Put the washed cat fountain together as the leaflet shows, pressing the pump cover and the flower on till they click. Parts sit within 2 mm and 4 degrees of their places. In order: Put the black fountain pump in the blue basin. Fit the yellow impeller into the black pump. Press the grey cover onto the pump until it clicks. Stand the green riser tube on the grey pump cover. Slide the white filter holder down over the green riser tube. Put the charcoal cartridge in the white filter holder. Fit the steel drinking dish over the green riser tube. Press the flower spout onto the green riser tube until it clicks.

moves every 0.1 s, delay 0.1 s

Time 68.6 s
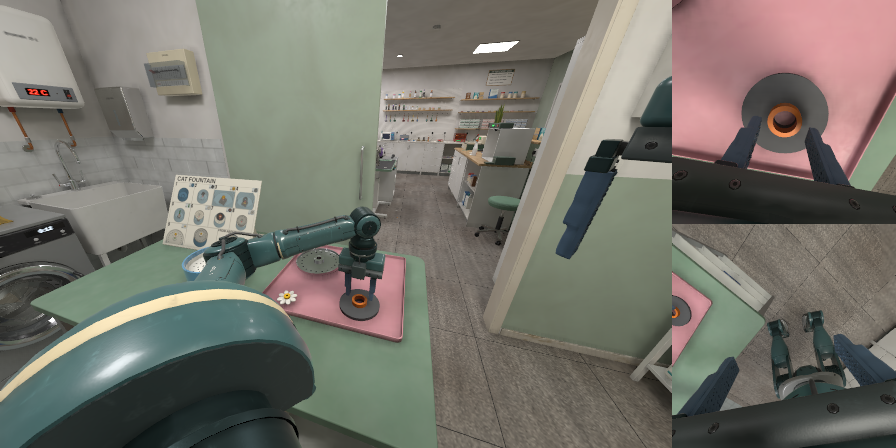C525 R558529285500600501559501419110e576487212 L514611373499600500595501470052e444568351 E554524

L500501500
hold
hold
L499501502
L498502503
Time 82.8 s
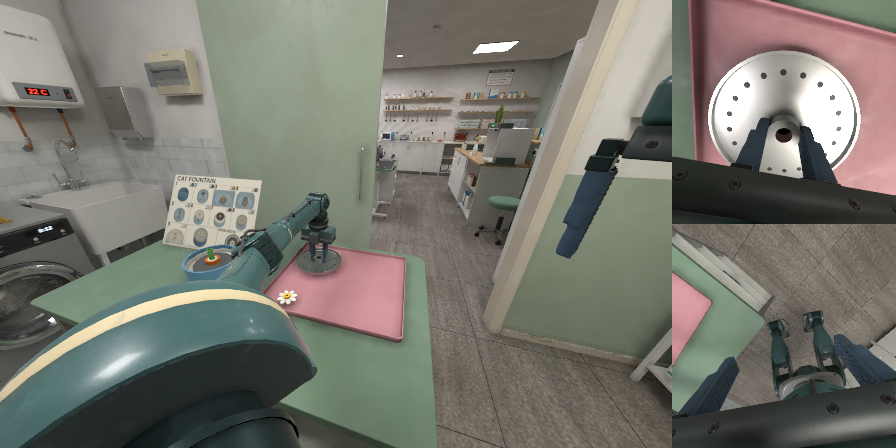C525 R558528285500600501559501419110e576487212 L482611424500600500595500469034e455565354 E554524

L474463493
L464466491e466483494
L460471490
L457477488
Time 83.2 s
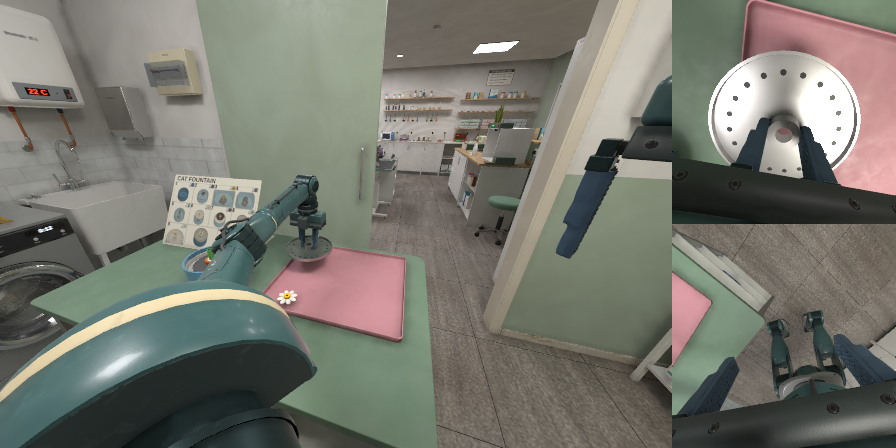C525 R558528285500600501559501419110e576487212 L470597421500600500595500469034e442558352 E554524

L454479488
L453481488
L453483487
L453485487
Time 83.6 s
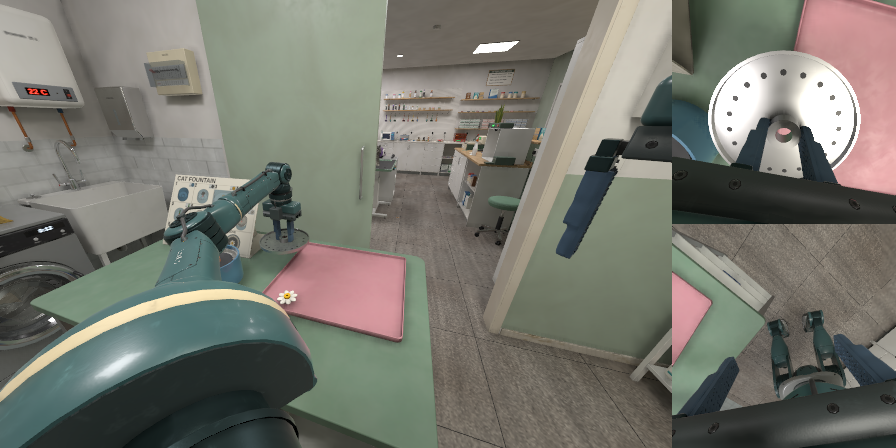C525 R558528285500600501559501419110e576487212 L450588416500600500595500469034e426547345 E554524

L452487487
L452490487
L452493487
L450495487
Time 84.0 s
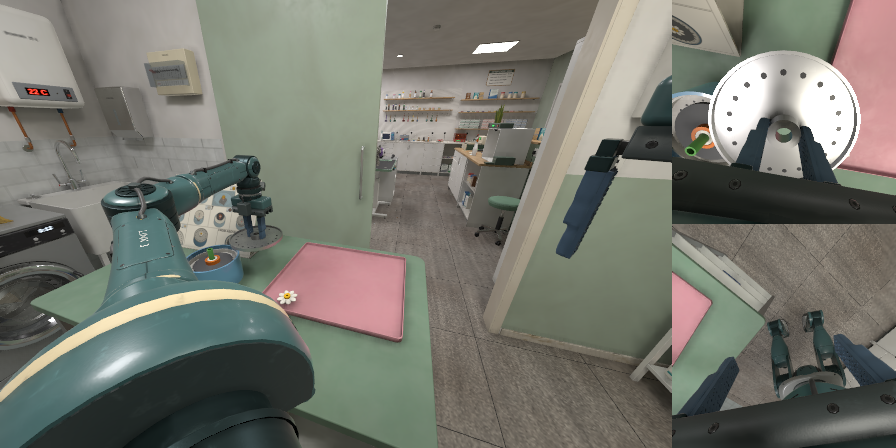C525 R558528285500600501559501419110e576487212 L429584410500600500595500469034e417533336 E554524

L451498487
L453501487
L456503488
L467507491
